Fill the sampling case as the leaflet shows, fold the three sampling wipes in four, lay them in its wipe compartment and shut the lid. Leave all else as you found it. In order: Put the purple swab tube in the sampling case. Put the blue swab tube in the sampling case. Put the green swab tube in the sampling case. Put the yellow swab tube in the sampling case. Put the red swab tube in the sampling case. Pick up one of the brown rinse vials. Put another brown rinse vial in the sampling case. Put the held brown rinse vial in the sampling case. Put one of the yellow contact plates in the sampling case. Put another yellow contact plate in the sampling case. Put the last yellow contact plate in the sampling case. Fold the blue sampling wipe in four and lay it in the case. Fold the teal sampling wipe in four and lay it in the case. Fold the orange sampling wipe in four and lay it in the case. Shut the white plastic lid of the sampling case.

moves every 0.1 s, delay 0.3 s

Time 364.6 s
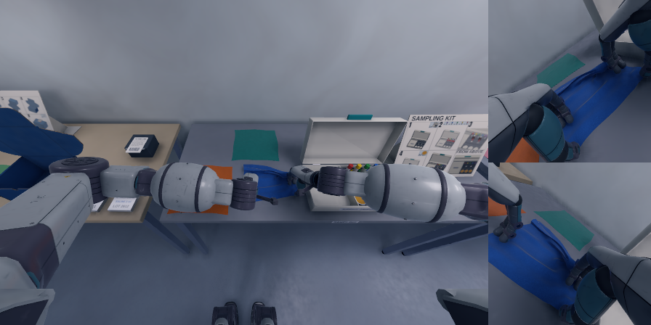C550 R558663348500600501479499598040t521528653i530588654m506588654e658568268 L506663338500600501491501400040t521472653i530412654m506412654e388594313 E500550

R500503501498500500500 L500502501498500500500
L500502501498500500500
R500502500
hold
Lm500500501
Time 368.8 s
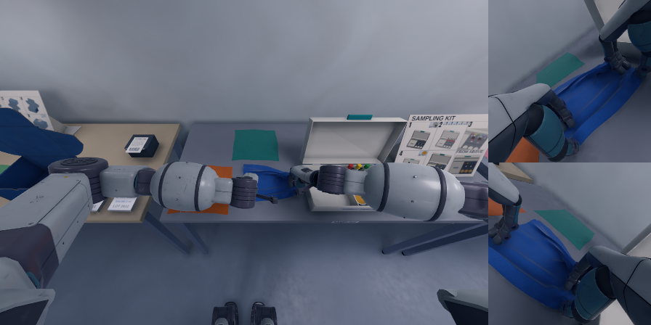C550 R558663349500600500479500598016t521538653i530574654m506575654e658568269 L506663338501600499491499400020t521465654i530425655m506424654e388594313 E500550

Rt500505500i500495500m500495500 L500504500t500496500i500505500m500505500
Rt500506500i500495500m500495500 Lt500496500i500505500m500505500
Rt500506500i500495500m500495500 Lt500495500i500505500m500505500
Rt500507500i500495500m500495500 Lt501495500i500506499m500505500
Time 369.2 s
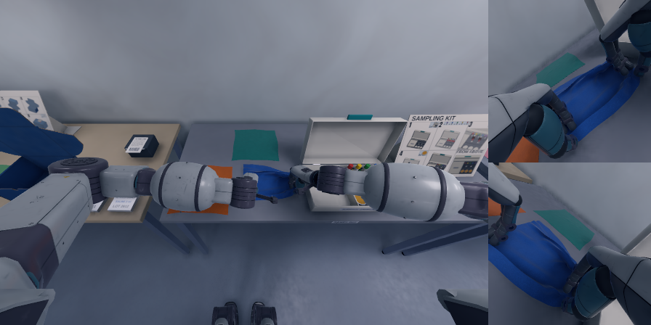C550 R558663348500600500479500598007t521541653i530568655m506569655e658568269 L506663338501600500491500400006t521458653i530431655m506430654e388594313 E500550

Rt500508499i500495499m500495500 Lt501494500m500505500
R500504502t500509499 Lt501493500m500504500
Rt500511498i500497499 L499504502t500492499
R501504502t501509498i499496499m500499499 Lt501492498i499504499m500502499
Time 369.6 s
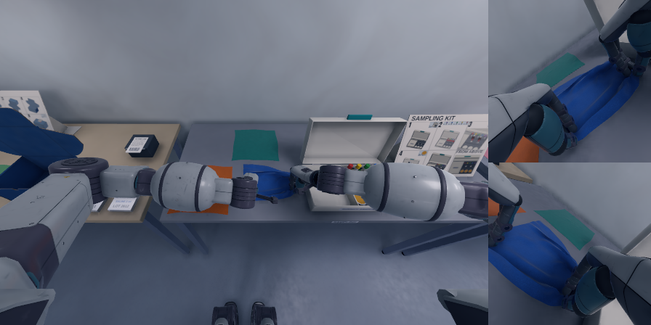C550 R558663348500600500479500598000t521544655i530563655m506563655e658568269 L507663338501600500491500400000t521456654i530437655m506436655e388594313 E500550

Rt502520493i499488495m500495497 L499504501t502480494i499512496m500507497
Rt503530488i498480491m501492495 Lt503470488i498519492m501510495
Rt504534485i498477490m501491495 L499503501t504465486i498523490m501510495
hold
